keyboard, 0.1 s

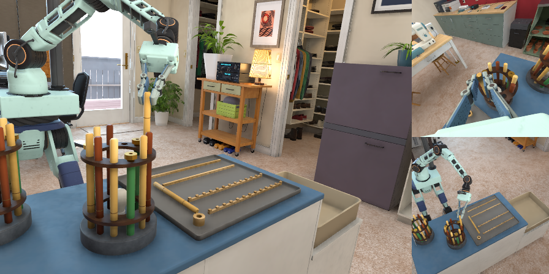R -129 91 698, -4 57 -82, -100 0 4, 15. Base. Camera 1131, 2 25 97, 100 -7 0

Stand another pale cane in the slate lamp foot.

> d1 f12 x15
